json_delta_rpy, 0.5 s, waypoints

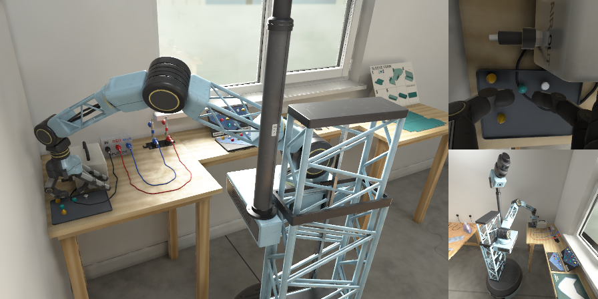R 376 761 37, 13 -5 -99, 12 -99 7, 25, tips 0 -25 158, 30 122 159, 0 23 160, -30 123 159. Base. Camera -785 579 773, 84 -29 -46, -31 -95 3

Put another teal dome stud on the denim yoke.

{"arm": {"position": {"x": 1.8, "y": -1.1, "z": -23.7}, "rotation": {"roll": 0.1, "pitch": 0.0, "yaw": 0.0}, "grip": 0.06, "thumb": {"thumb_x": 0.0, "thumb_y": 6.5, "thumb_z": 0.0}, "index": {"index_x": 0.0, "index_y": 2.0, "index_z": -2.0}, "middle": {"middle_x": 0.0, "middle_y": -8.9, "middle_z": 0.0}, "ring": {"ring_x": 0.0, "ring_y": 2.4, "ring_z": -2.0}}, "base": {"forward": 0.1, "left": 0.0, "turn_left": 0.0}}
